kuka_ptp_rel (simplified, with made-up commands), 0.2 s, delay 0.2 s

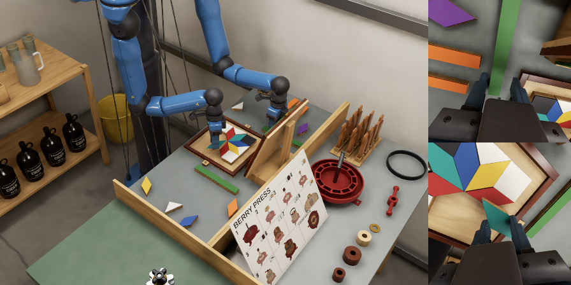R joints -29 -3 116 -8 -110 -22, 386 -80 71, 10 -9 -99, 73 -67 13, 37. L joints -5 13 93 0 -107 8, 512 181 56, 0 0 -100, 6 -100 0, 43. Torso joints 744. Base. Camera 1226 -1112 1349, -46 56 -69, 77 64 0

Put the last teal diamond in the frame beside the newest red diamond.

R: PTP_REL {A1 -0.62, A2 -0.11, A3 -0.10, A4 -0.01, A5 0.13, A6 0.64}
R: GRIP(0.0)
L: PTP_REL {A1 0.08, A2 0.32, A3 -0.51, A4 0.13, A5 0.03, A6 0.42}
